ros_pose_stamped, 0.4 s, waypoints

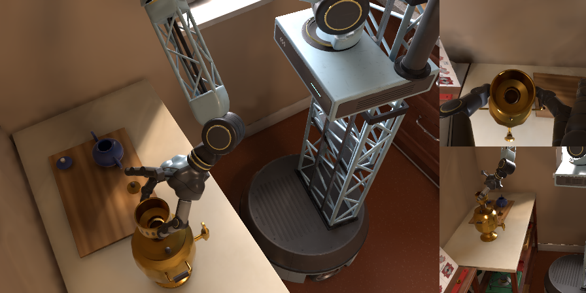R 662 279 1140, 71 10 -70, 15 -99 1, 80, tips 0 -53 175, 30 125 157, 0 51 179, -30 125 157. Camera 646 802 2077, -17 -56 -81, -94 34 -4
pose: {position: {x: 0.6620, y: 0.2786, z: 1.1396}, orientation: {x: -0.919, y: -0.072, z: -0.386, w: 0.024}}
gripper: {position: 0.0800}
thumb: {thumb_x: 0.0000, thumb_y: -0.0526, thumb_z: 0.1754}
index: {index_x: 0.0303, index_y: 0.1246, index_z: 0.1570}
middle: {middle_x: 0.0000, middle_y: 0.0507, middle_z: 0.1785}
ring: {ring_x: -0.0303, ring_y: 0.1247, ring_z: 0.1569}

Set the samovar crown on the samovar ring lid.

pose: {position: {x: 0.6608, y: 0.2782, z: 1.1168}, orientation: {x: -0.919, y: -0.072, z: -0.386, w: 0.024}}
gripper: {position: 0.0654}
thumb: {thumb_x: 0.0000, thumb_y: -0.0366, thumb_z: 0.1741}
index: {index_x: 0.0303, index_y: 0.1245, index_z: 0.1562}
middle: {middle_x: 0.0000, middle_y: 0.0286, middle_z: 0.1754}
ring: {ring_x: -0.0303, ring_y: 0.1246, ring_z: 0.1561}
